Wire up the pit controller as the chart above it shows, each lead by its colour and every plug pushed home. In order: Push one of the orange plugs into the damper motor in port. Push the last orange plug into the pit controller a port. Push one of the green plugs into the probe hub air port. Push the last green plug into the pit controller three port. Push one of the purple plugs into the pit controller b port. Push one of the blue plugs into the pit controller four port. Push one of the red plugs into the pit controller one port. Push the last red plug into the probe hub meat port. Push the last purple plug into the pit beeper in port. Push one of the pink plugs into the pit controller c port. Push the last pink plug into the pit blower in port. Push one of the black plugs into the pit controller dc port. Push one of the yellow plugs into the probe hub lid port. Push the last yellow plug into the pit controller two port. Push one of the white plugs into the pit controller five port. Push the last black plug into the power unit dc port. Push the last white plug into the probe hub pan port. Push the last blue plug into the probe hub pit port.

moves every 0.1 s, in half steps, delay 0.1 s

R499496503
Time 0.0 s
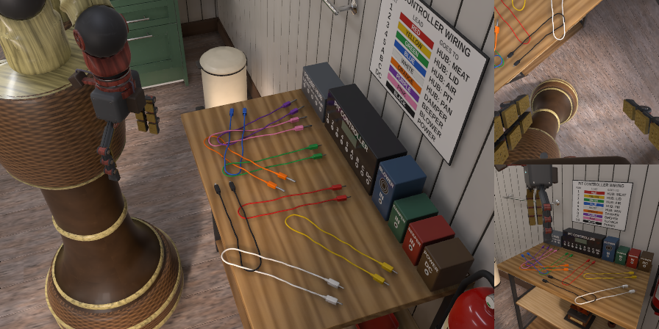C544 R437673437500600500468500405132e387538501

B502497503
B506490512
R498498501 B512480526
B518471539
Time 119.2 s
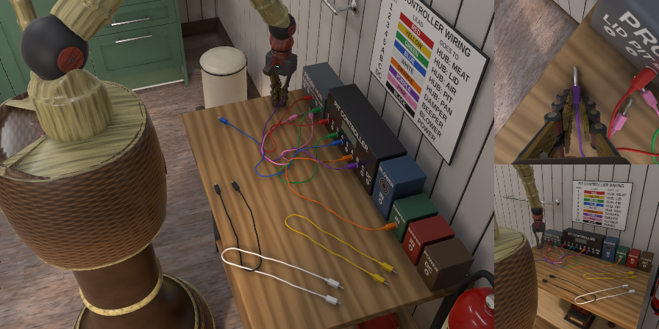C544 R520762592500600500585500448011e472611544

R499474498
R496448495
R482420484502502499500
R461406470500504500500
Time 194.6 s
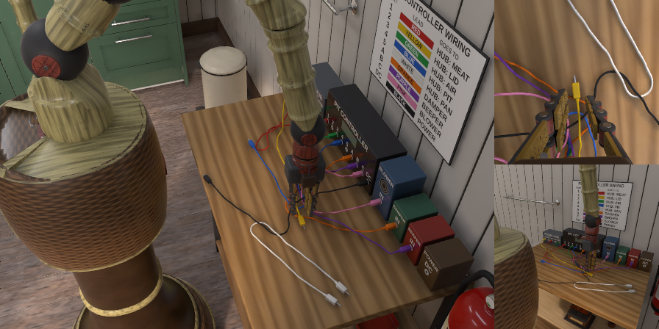C544 R528756469500600500401500483027e493588469

hold
hold
hold
R498496505
hold
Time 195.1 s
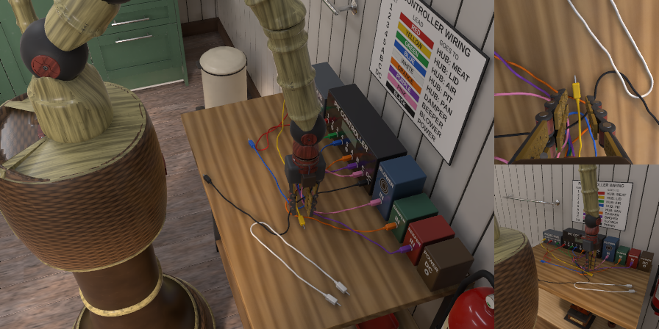C544 R528756469500600500401500483027e493588470

hold
hold
R498498501500500500494
R498502501500498500500
R498506501500496500500
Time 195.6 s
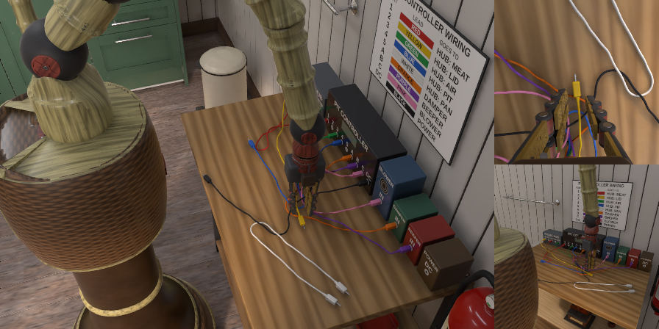C544 R528756470500600500401500483027e493588470

R497508499500494500500
R497510499500494500500
R496510500500494500500
R496510500500494500500
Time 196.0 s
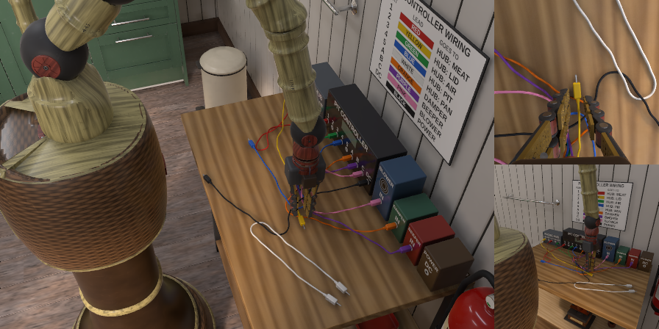C544 R528758470500600500402500480021e494590470

R497508499
R497508499
R498508501
R498510501
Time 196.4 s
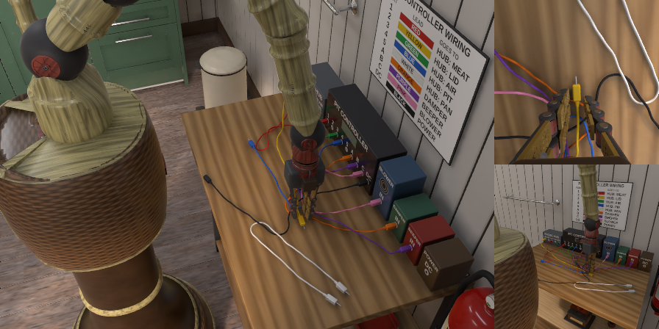C544 R528760470500600500403500477021e495592470

R498510501
R496506502
hold
hold
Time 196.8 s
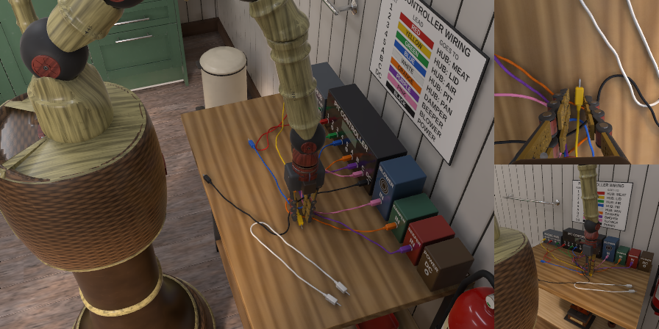C544 R528763470499600500403499477021e495594470

R497496499499500498478
hold
hold
hold
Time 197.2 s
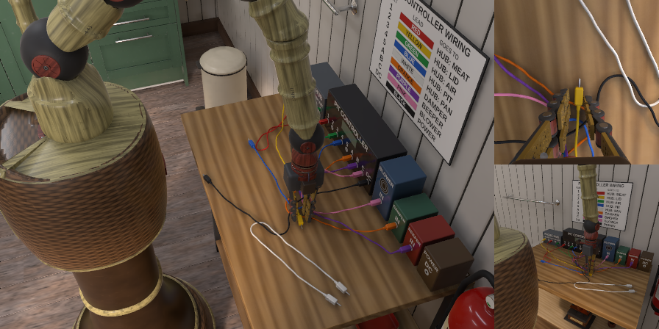C544 R528763470500600500403500477021e495594470

hold
hold
hold
hold
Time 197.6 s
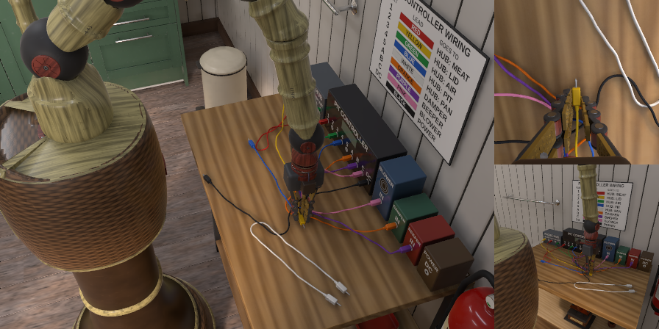C544 R528763470500600500403500477012e495594470

hold
hold
hold
hold
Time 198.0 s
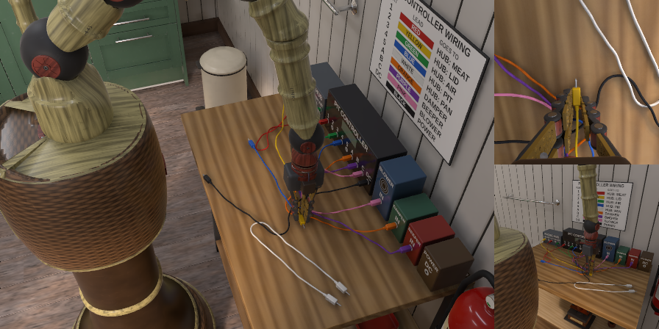C544 R528763470500600500403500477011e495594470

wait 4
R497476499
R497450504500496500500
R500422520500484500500
R499412545500468500500
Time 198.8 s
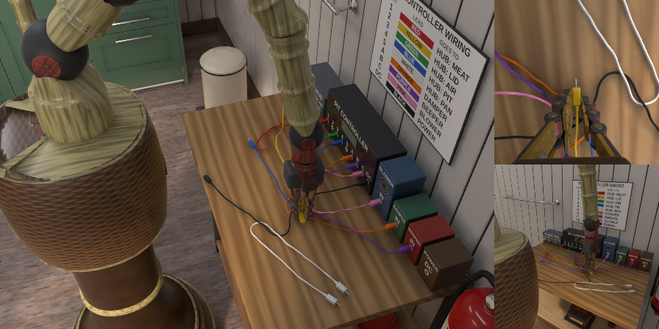C544 R528759470501600500403500477011e494590470

R505428582497450499500
R506454612497434499500
R508482625496424500500
R509492622497420499500
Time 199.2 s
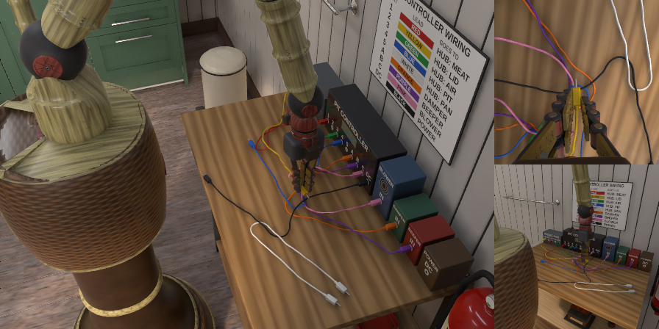C544 R529745484502600498415501447011e488579481

R506498616499418498500
R506496612501418497500
R506498612500418496500
R508498616500420496500
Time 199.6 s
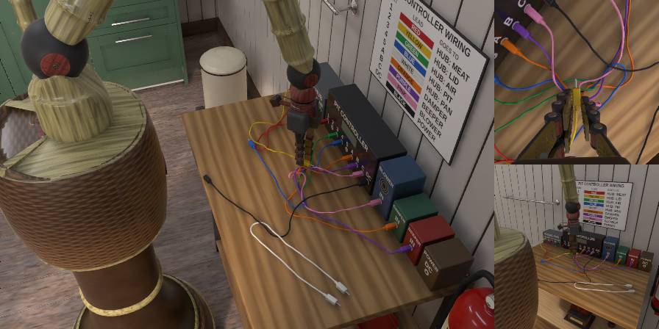C544 R531744508504600497456499410011e486580497

R511500621502422495500
R516504623503426496500
R527514613504438498500
R541526596502454499500
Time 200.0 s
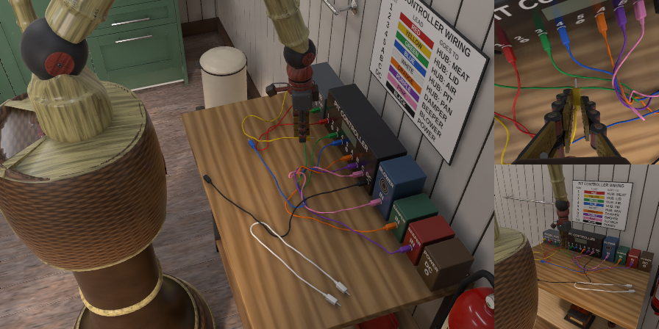C544 R533745532507600500509499400011e483583511

R548534564502476499500
R548536535
R535528514
R525518506
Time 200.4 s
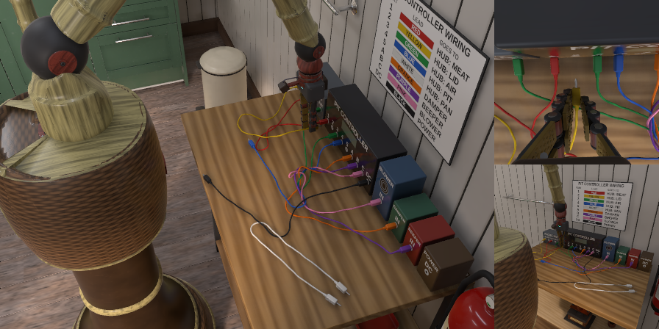C544 R542752547507600501530499405011e486594519

R512504501
R504500498
hold
hold
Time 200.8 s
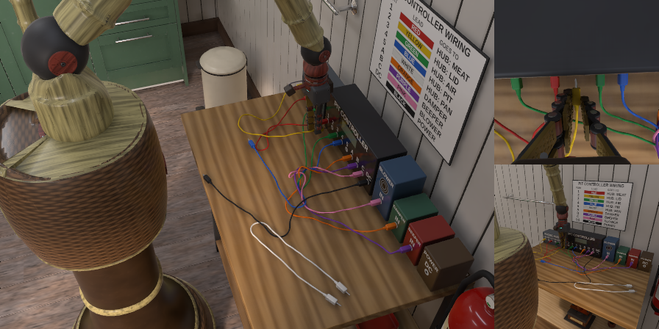C544 R545754548508600502529500404011e488598519

hold
hold
R498496496
R497496495
hold
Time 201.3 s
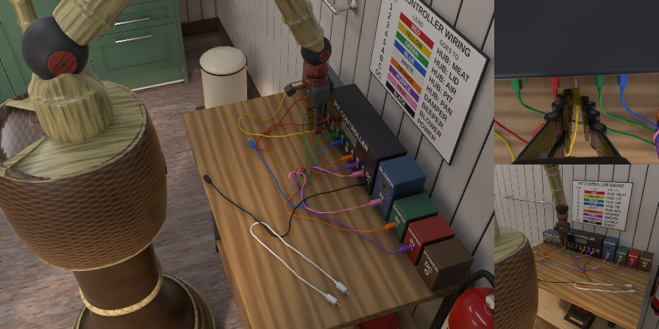C544 R545754548508600502529500404011e488598519

hold
hold
R502496499
R506496499502498499500
R511496499
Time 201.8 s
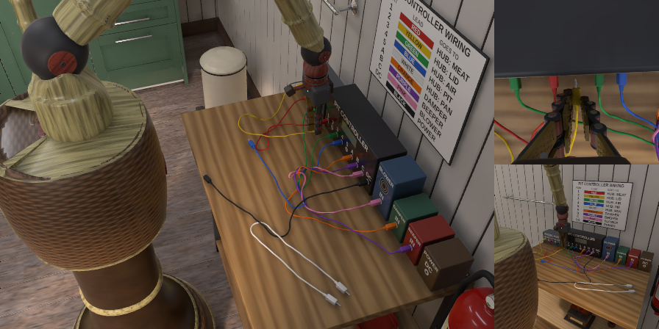C544 R545754548508600502529500404011e488598519

R511496499500498500500
R511496499500498500500
R510496502
R512496501
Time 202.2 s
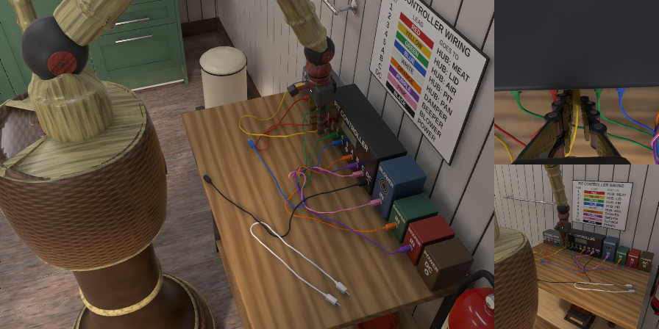C544 R548754548508600502531500405011e489599519

R512496501
R511496499
R512494501
R514494502
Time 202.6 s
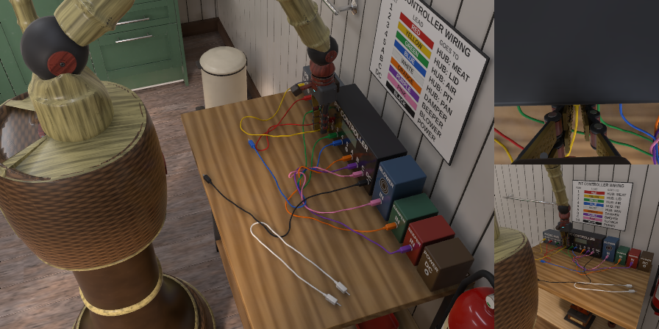C544 R550755549507600503531500405011e490600518

R517494503
R515494504501500497500
R517496503
R520496506
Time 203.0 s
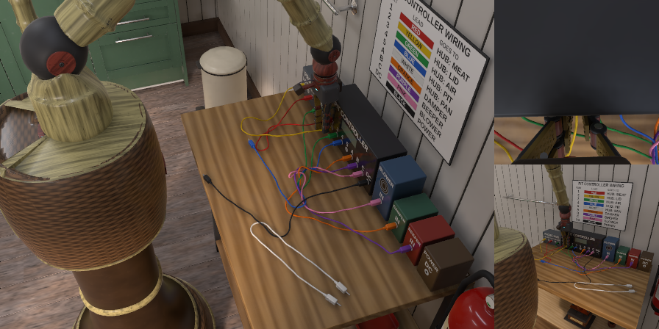C544 R551755550507600502531500405011e490601519

R522496505
R522494505
R528494507
R499498498500500500500
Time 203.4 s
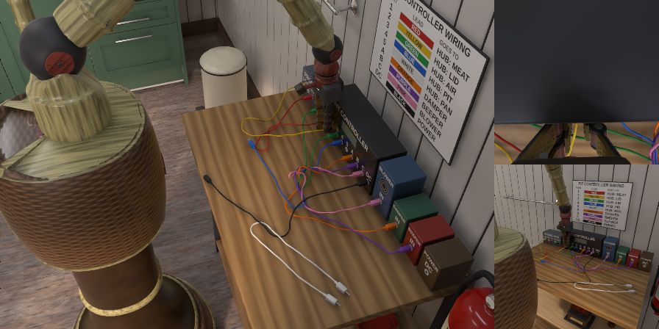C544 R552755550506600502531500405011e491603519

R499496498503500496500
hold
hold
hold
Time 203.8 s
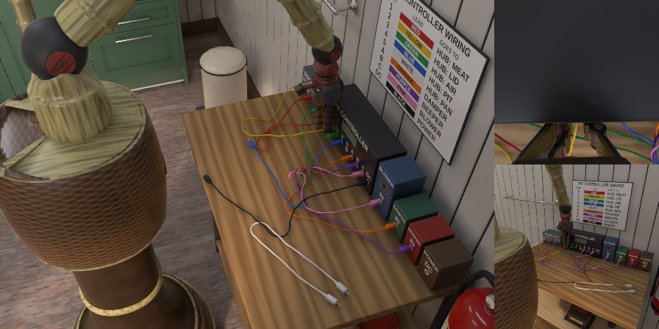C544 R552755550507600503531501405011e491602518

R502496499499500498500
R501494497
R499494498501500497500
R496494497
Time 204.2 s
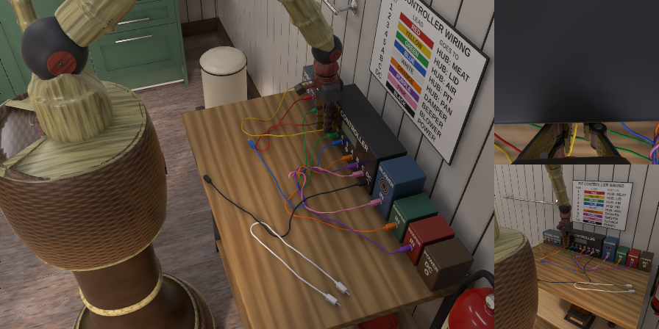C544 R552755550507600502531500405011e490602519

R494494496
hold
hold
R496494497
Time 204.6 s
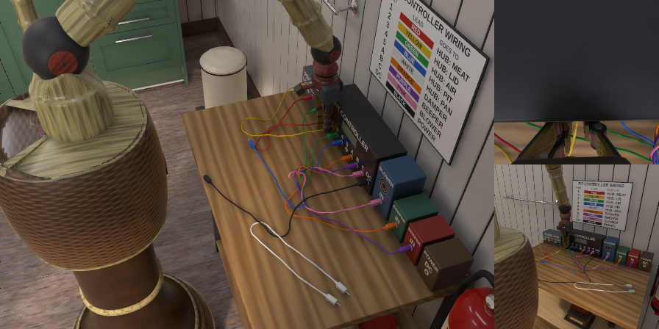C544 R552755550508600503531500405011e490601518

hold
hold
hold
R496496497500500500515
R496496497500500500510
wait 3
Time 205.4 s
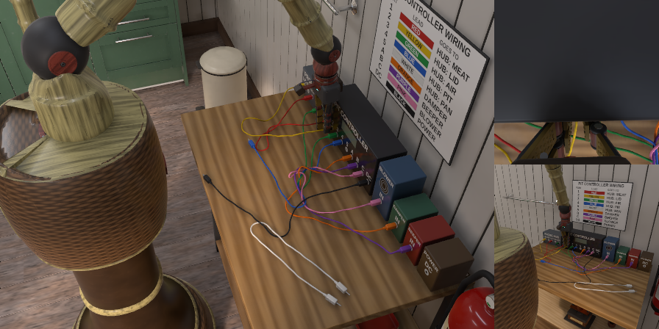C544 R552755550508600503531500405011e490601519

hold
R496490497
R489472492
R483454477500500500506
